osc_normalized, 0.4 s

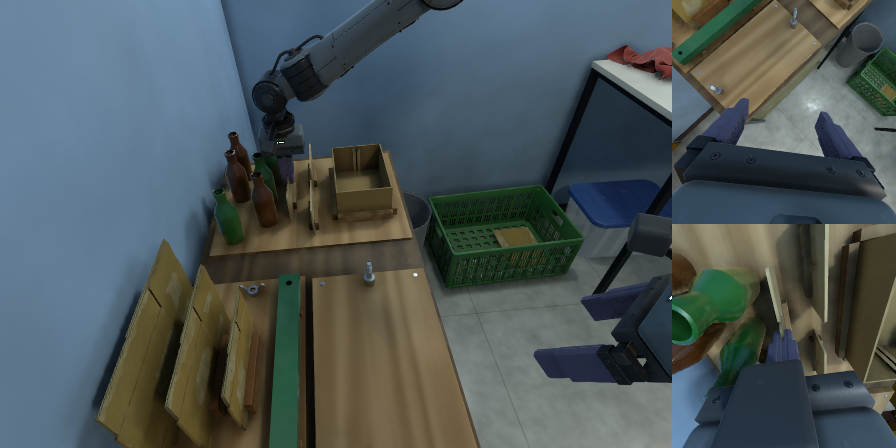R 470 -501 68, 0 1 -100, -86 51 0, 2. L 446 144 214, 10 -55 -83, -99 -10 -5, 94. Base. Camera 759 192 593, -37 -63 -68, -83 56 -7

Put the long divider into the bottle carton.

[-0.025, 0.013, 0.374, 0.000, 0.000, 0.000, 1.00, 0.000, 0.000, 0.000, 0.000, 0.000, 0.000, -1.00, 0.000, 0.000, 0.000]
